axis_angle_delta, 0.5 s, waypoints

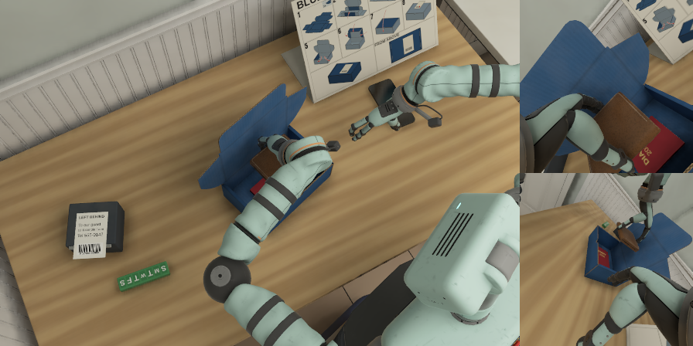R 458 -260 128, 0 0 -100, 50 87 0, 81, tips 12 -15 100, 17 93 103, 3 95 102. L 551 -23 169, 0 1 -100, -100 1 0, 81, tips 12 9 103, 18 -88 104, 3 -88 105. Base. Camera 160 362 1323, 31 -26 -91, -67 -74 -2

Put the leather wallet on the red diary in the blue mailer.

right position: 0.0 0.1 0.0; thumb: 0.0 0.0 0.0; index: 0.1 0.2 -0.1
left position: 0.0 0.1 -11.7; rotation: -0.15 -0.07 0.99 3.2; gripper: 6.9; thumb: -0.1 -2.2 0.2; index: 0.0 1.6 0.3; middle: 0.0 1.4 0.1
base: 0.0 0.0 0.0
